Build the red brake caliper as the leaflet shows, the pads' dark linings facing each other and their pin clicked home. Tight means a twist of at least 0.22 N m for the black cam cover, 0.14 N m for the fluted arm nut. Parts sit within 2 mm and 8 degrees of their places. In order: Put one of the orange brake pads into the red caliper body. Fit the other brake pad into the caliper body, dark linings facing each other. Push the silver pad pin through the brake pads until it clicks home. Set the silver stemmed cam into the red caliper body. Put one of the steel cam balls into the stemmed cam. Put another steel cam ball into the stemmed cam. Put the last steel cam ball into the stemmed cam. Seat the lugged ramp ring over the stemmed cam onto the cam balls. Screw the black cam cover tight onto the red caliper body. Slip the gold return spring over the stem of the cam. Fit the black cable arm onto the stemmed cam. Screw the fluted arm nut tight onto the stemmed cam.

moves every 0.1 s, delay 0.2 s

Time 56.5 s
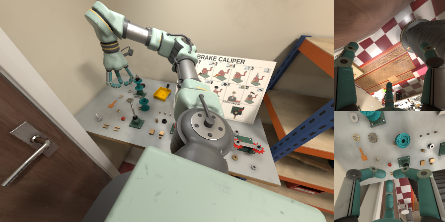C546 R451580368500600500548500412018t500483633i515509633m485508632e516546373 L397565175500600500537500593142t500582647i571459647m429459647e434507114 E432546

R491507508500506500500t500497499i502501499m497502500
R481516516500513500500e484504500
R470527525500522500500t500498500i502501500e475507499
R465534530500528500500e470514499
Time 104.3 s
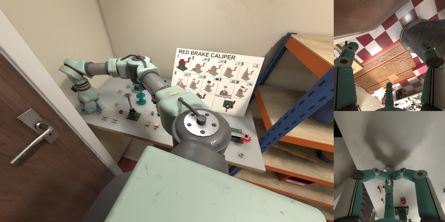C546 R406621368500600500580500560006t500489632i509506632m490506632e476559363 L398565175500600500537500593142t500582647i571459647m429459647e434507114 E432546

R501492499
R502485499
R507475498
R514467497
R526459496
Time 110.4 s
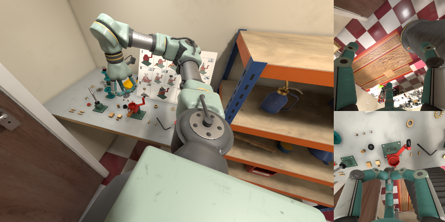C546 R455586360500600500548500412006t500489632i509505632m490506632e521549373 L397565175500600500537500593142t500582647i571459647m429459647e434507114 E432546

R508515498500550500500
R506520498500535500500
R504522498
R502518499
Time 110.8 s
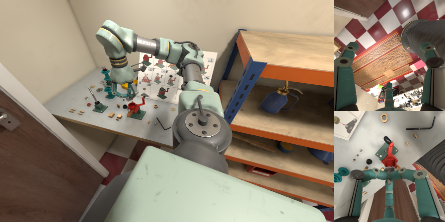C546 R458591360500600500483500401006t500489632i509505632m490506632e525553372 L397565175500600500537500593142t500582647i571459647m429459647e434507114 E432546

R501510499500502500500
hold
hold
hold
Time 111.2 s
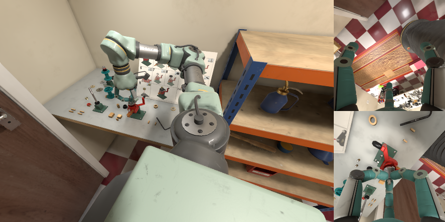C546 R459597360500600500472500404006t500489632i509505632m490506632e526554372 L397565175500600500537500593142t500582647i571459647m429459647e434507114 E432546

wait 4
R501500500500495500500
R502502500499491500500
R502504500499490500500
R502505500
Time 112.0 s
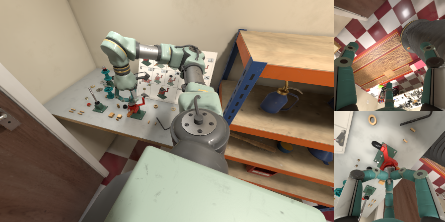C546 R459597360500600500473500404006t500489632i509505632m490506632e526554372 L397565175500600500537500593142t500582647i571459647m429459647e434507114 E432546

R501506499
R501506499
hold
hold
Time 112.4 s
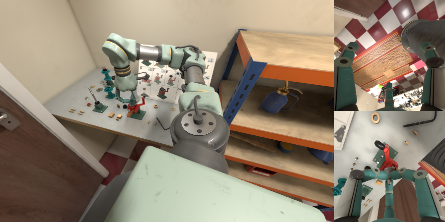C546 R459599360500600499482499402006t500489632i509505632m490506632e527555372 L397565175500600500537500593142t500582647i571459647m429459647e434507114 E432546

hold
hold
R501501500
R501503500
R501505499
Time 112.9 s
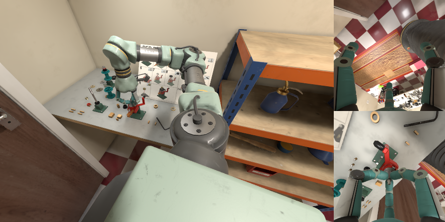C546 R459600360500600499482499402006t500489632i509505632m490506632e527555372 L397565175500600500537500593142t500582647i571459647m429459647e434507114 E432546

R501506499
hold
hold
hold
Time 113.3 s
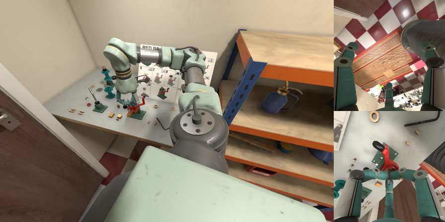C546 R459602360500600499482499402006t500489632i509505632m490506632e527556372 L397565175500600500537500593142t500582647i571459647m429459647e434507114 E432546

hold
Rt500503498i496497497m505497497
Rt500501499i499499499m502499499
Rt500499500i501500500m499500500
Rt500498500i502501500m498501500
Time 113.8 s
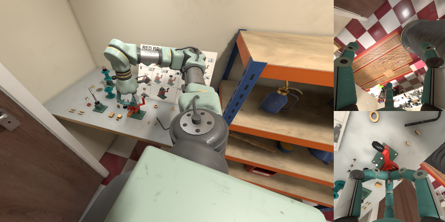C546 R459602360500600499482499402007t500489632i510505632m490505632e527556372 L397565175500600500537500593142t500582647i571459647m429459647e434507114 E432546

Rt500497500i503502500m497502500
Rt500496500i503502500m497502500
Rt500497500
Ri502501500
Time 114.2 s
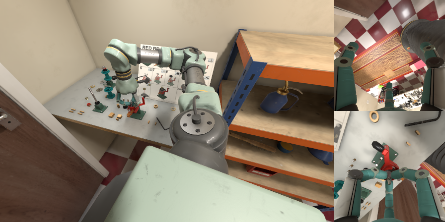C546 R459602360500600499482499402013t500486632i512507632m487507632e527556372 L397565175500600500537500593142t500582647i571459647m429459647e434507114 E432546

hold
Ri501501500
hold
hold
Rt500499500m499501500
Rt500499501
R500499499
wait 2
R500487499
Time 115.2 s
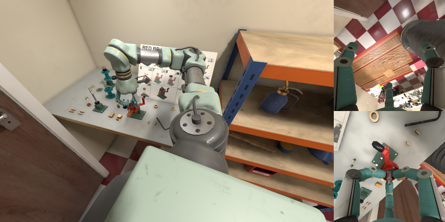C546 R459602360500600499482499402019t500482633i515509633m485509632e527556372 L397565175500600500537500593142t500582647i571459647m429459647e434507114 E432546

R500475501
R497467511500499501500
R493471524500498500500
R488490538500497500500
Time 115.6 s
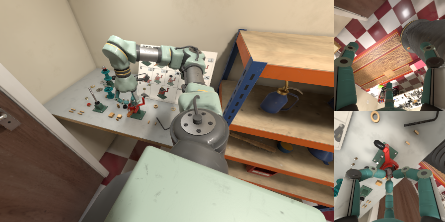C546 R458597361500600499482499402019t500482633i515509633m485509632e526554372 L397565175500600500537500593142t500582647i571459647m429459647e434507114 E432546

R485511548501496500500
R484529552501496500500
R484538553501496500500
R485542549501496500500
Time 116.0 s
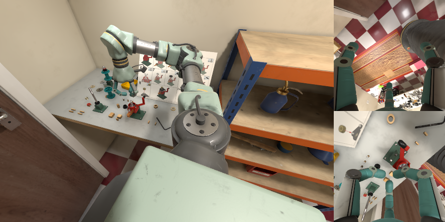C546 R454597374500600499486499401019t500482633i515509633m485509632e523554373 L397565175500600500537500593142t500582647i571459647m429459647e434507114 E432546

R486543544501496500500
R491540531
R495535517
R499524506
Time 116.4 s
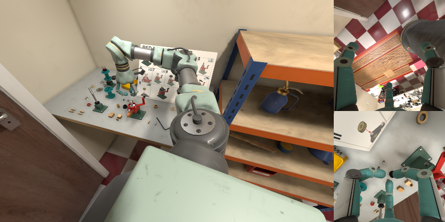C546 R450609387500600499489499401019t500482633i515509633m485509632e519557373 L397565175500600500537500593142t500582647i571459647m429459647e434507114 E432546

hold
hold
hold
hold
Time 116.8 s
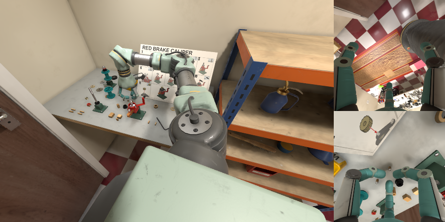C546 R449617390500600499490499401019t500482633i515509633m485509632e517561372 L397565175500600500537500593142t500582647i571459647m429459647e434507114 E432546

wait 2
R501508499t500502499i498499499m501499499
R502516499t500504498i496497498m504498498
R502521499t500501500i499499500m501500500
R501519499t500502499i497498498m503498499
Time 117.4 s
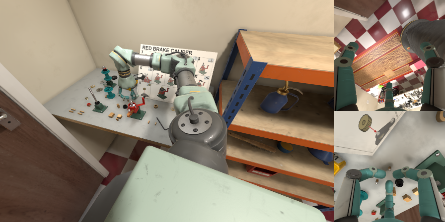C546 R449618390500600500490500401017t500483632i514508632m485508632e517561372 L397565175500600500537500593142t500582647i571459647m429459647e434507114 E432546

R501512499t500499501i502501501m499500501
hold
hold
Ri501501501
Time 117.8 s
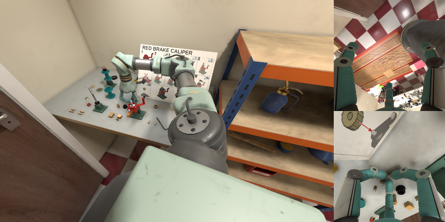C546 R449624390500600500490500401014t500485632i512507631m487507631e517563372 L397565175500600500537500593142t500582647i571459647m429459647e434507114 E432546

R501499499
hold
Rt500505500i496498500m504498501
hold
Rt500505500i496497500m504498500
Rt500505500i496497500m505498500
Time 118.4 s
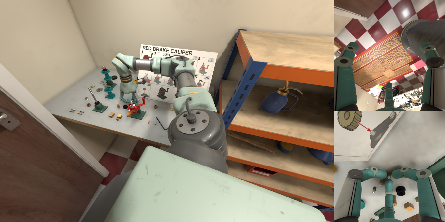C546 R449624390500600500490500401010t500488633i512507633m488506633e518563372 L397565175500600500537500593142t500582647i571459647m429459647e434507114 E432546

Rt500505500i496497500m505498500
Rt500500499i499500500m501500500
Rt500502498i496498497m503498497
Rt500502497i495498496m503498496
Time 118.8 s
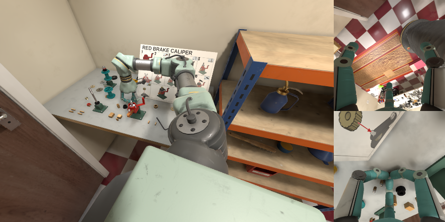C546 R449624390500600500490500401005t500490634i510505634m491505634e518563372 L397565175500600500537500593142t500582647i571459647m429459647e434507114 E432546

hold
Ri496498497
hold
hold
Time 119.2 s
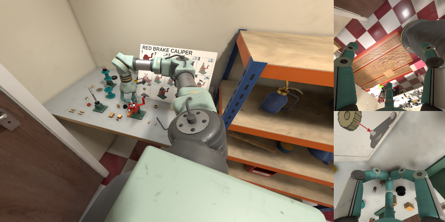C546 R449624390500600500490500401004t500490632i509505633m491505632e518563372 L397565175500600500537500593142t500582647i571459647m429459647e434507114 E432546

R500493499
R500487499
R500476498501503500500
R501467497501507500500
R502453492501515500500
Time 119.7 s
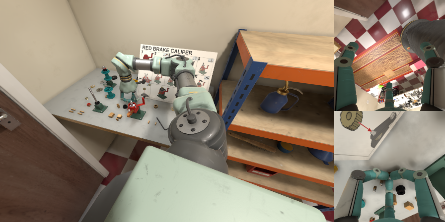C546 R449623390500600500490500401004t500490632i509505633m491505632e517563372 L397565175500600500537500593142t500582647i571459647m429459647e434507114 E432546

R504444485500523500500
R506441473500530500500
R509445461500534500500
R511455449500535500500
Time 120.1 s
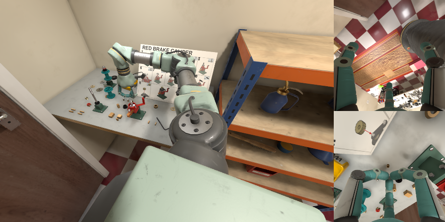C546 R450609387500600500474500403004t500490632i509505633m491505632e518558373 L397565175500600500537500593142t500582647i571459647m429459647e434507114 E432546

R512466442500534500500
R512480442499529500500
R511492448499524500500
R508507464499515500500
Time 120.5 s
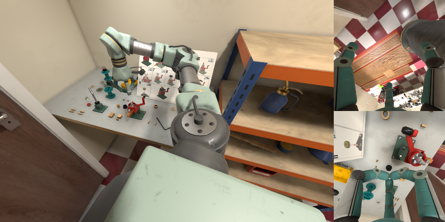C546 R452595372500600501441501419004t500490632i509505633m491505632e520555373 L397565175500600500537500593142t500582647i571459647m429459647e434507114 E432546

R505517480
R502516492
R501510498
Rt500502499i497497497
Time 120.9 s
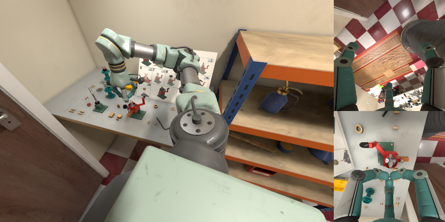C546 R454596362500600501428500430004t500490632i509505633m491505632e521557373 L397565175500600500537500593142t500582647i571459647m429459647e434507114 E432546

hold
hold
hold
hold
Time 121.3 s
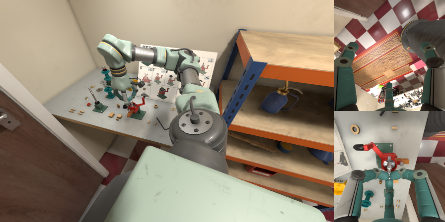C546 R454599361500600500428500431004t500490632i509505632m491505632e522558373 L397565175500600500537500593142t500582647i571459647m429459647e434507114 E432546

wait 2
R501502499
R502506499
R503508498
R503508499
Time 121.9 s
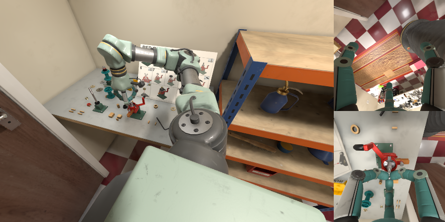C546 R455600361500600500428500431004t500490632i509505632m491505632e522558373 L397565175500600500537500593142t500582647i571459647m429459647e434507114 E432546

R503507499
R503506499e502499500
R502504499
hold
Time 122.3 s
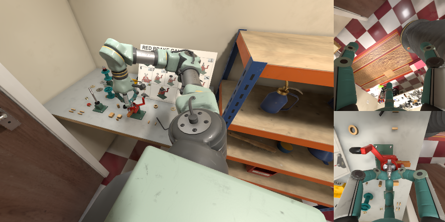C546 R455602361500600500428500431004t500490632i509505632m491505632e523559372 L397565175500600500537500593142t500582647i571459647m429459647e434507114 E432546

hold
hold
hold
Rt500501499i498499499m501499499
Rt500499500i499500500m501500500
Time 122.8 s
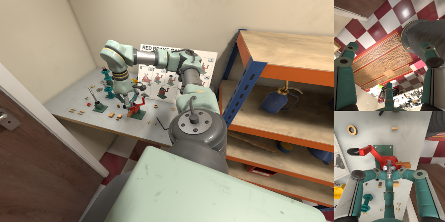C546 R455603361500600500428500431004t500490632i509505632m491505632e524558372 L397565175500600500537500593142t500582647i571459647m429459647e434507114 E432546

Rt500498500i501501500m499501500
Rt500497500i503501500m498502500
Rt500497500i503501500m497502500
hold
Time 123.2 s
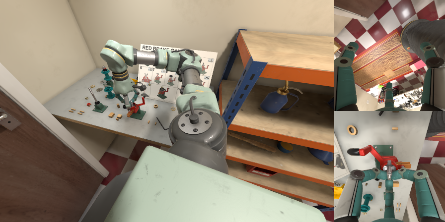C546 R455603361500600500428500431008t500488632i510506632m490506632e524558372 L397565175500600500537500593142t500582647i571459647m429459647e434507114 E432546

hold
hold
hold
hold
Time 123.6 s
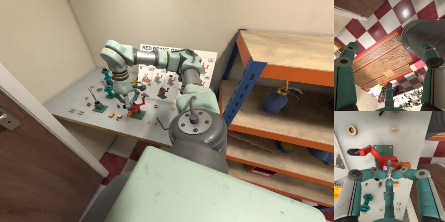C546 R455603361500600500428500431012t500486632i512506633m488507632e524558372 L397565175500600500537500593142t500582647i571459647m429459647e434507114 E432546

R501486499t500499500i501501500m499500500
R500475502
R494471515500495500500t500499500
R487478531500489500500t500499500
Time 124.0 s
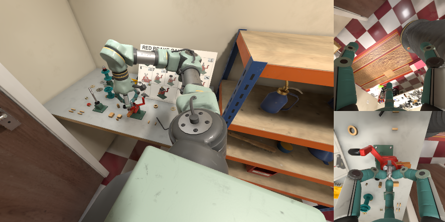C546 R455600361500600500428500431014t500485632i513507633m487507633e523557372 L397565175500600500537500593142t500582647i571459647m429459647e434507114 E432546

R480492547500481500500m499501500
R476504556500476500500i501501500
R474516560500473500500
R475525558501471500500
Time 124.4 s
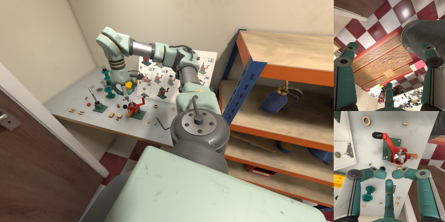C546 R451596370500600500437500422015t500484632i513507633m486508633e520555373 L397565175500600500537500593142t500582647i571459647m429459647e434507114 E432546

R479536549501473500500
R485544537501476501500
R491545522501484501500
R496540510501491501500
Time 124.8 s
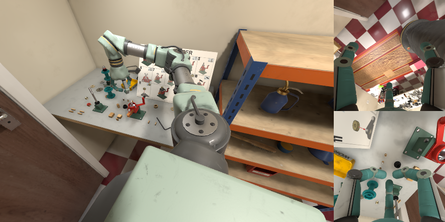C546 R444604388501600499462499407016t500484632i514508633m486508633e512556372 L397565175500600500537500593142t500582647i571459647m429459647e434507114 E432546

R499526503
hold
R501504499
hold
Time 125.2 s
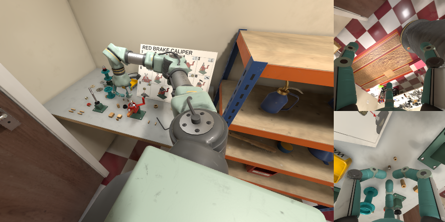C546 R442616392500600500473500404016t500484632i514508633m486508633e510561372 L398565175500600500537500593142t500582647i571459647m429459647e434507114 E432546

hold
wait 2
R501507499
R502516499
R502521499
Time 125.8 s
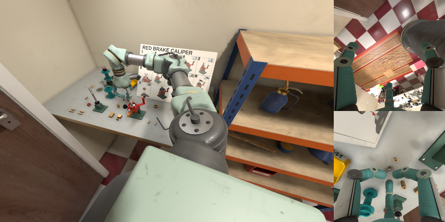C546 R442617392500600500473500404016t500484632i514508633m486508633e510562372 L397565175500600500537500593142t500582647i571459647m429459647e434507114 E432546

R501520499
R501512500
hold
R501501499
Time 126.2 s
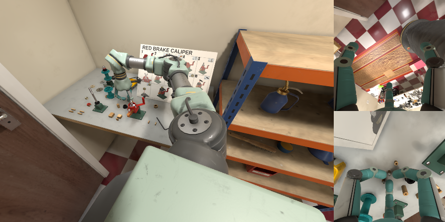C546 R442623392500600500473500404016t500484632i514508633m486508633e510564372 L397565175500600500537500593142t500582647i571459647m429459647e434507114 E432546

hold
hold
hold
Rt500505500i496497500m504498500
hold
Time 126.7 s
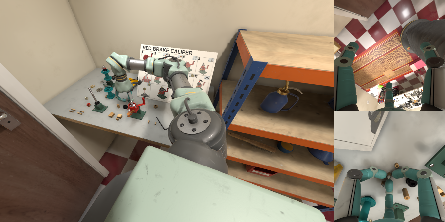C546 R442624392500600500473500404016t500484632i514508633m486508633e510565372 L397565175500600500537500593142t500582647i571459647m429459647e434507114 E432546

Rt500505500i496497500m504497500
Rt500504500i495498500m504497500
Rt500499500i495498500m504497500
Rt500500499i499500499m501500499
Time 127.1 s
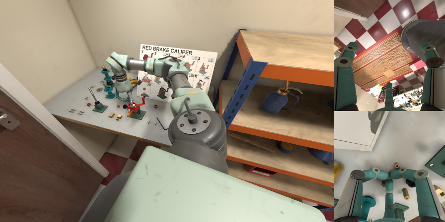C546 R442624392500600500473500404007t500489632i510505633m490506633e510565372 L397565175500600500537500593142t500582647i571459647m429459647e434507114 E432546

Rt500502498i497498497m503499497
Rt500504498i497498496
hold
hold
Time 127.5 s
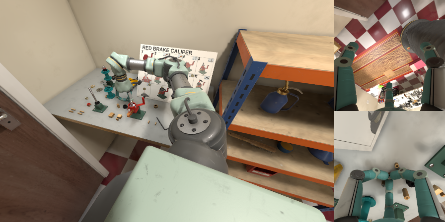C546 R442624392500600500473500404005t500490632i509505633m491505632e510565372 L397565175500600500537500593142t500582647i571459647m429459647e434507114 E432546

R501493499t500502499i497498498
R501486499m503498498
R501473498500502500500
R503462496500504500500
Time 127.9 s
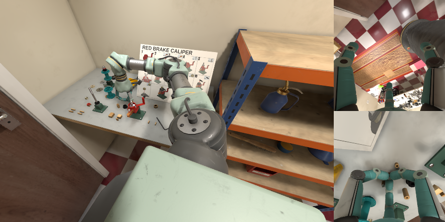C546 R442623392500600500473500404004t500490632i509505632m491505632e510564372 L397565175500600500537500593142t500582647i571459647m429459647e434507114 E432546

R507449490500509500500
R512441482500513500500
R520442470500516500500
R528448459500518500500
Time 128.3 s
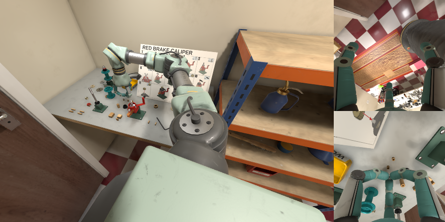C546 R444610390500600500466500406004t500490632i509505632m491505632e512559372 L398565175500600500537500593142t500582647i571459647m429459647e434507114 E432546

R535459449500519499500
R538470444500519499500
R538482444500516499500
R535493449499513500500
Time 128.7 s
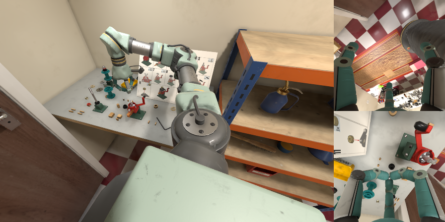C546 R453596376500600501448500415004t500490632i509505632m491505632e521554373 L397565175500600500537500593142t500582647i571459647m429459647e434507114 E432546

R525507464499508500500
R514517479
R505517491
hold
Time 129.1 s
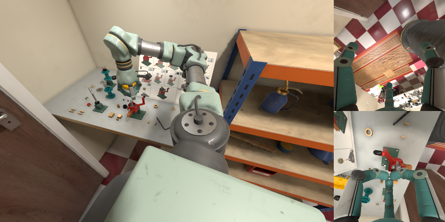C546 R461595364500600501439500421004t500490632i509505632m491505632e528554372 L397565175500600500537500593142t500582647i571459647m429459647e434507114 E432546

R501504499
hold
hold
hold
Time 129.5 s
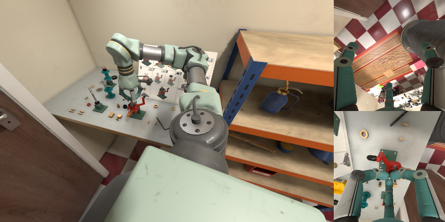C546 R461599363500600500438500421004t500490632i509505632m491505632e530555372 L397565175500600500537500593142t500582647i571459647m429459647e434507114 E432546

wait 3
R500502499
R500505499
R499508498
R499508498
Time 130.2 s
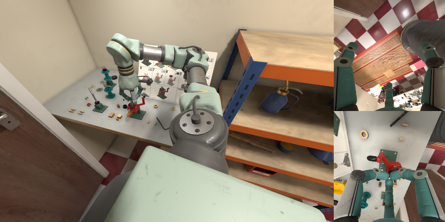C546 R461599363500600500438500421004t500490632i509505632m491505632e530555372 L397565175500600500537500593142t500582647i571459647m429459647e434507114 E432546

R499508498
R500506498
R501504498
hold
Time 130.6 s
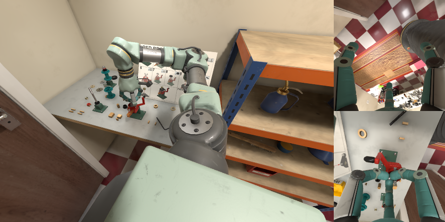C546 R461602362500600500438500421004t500490632i509505632m491505632e529556372 L397565175500600500537500593142t500582647i571459647m429459647e434507114 E432546

R501500499i498498499
hold
hold
Rt500501499i499499499m502499499
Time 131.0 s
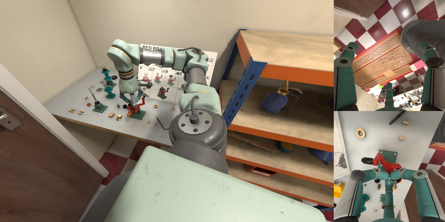C546 R461603362500600500438500421005t500490632i509505632m491504632e530556372 L397565175500600500537500593142t500582647i571459647m429459647e434507114 E432546

Rt500500499i499500500m500500501
Rt500498500i501501500m499501500
Rt500497500i503502500m497502500
Rt500497500i503502500
